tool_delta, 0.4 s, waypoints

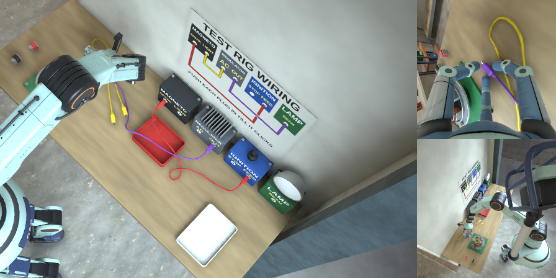R -154 1456 803, -56 71 43, 56 71 -43, 27, tips 0 -22 146, 19 10 146, -19 10 146. Base. Camera 1476, 15 92 35, 99 -16 0

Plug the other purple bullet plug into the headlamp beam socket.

R499501501501500500490t500505498i494498497m507497497
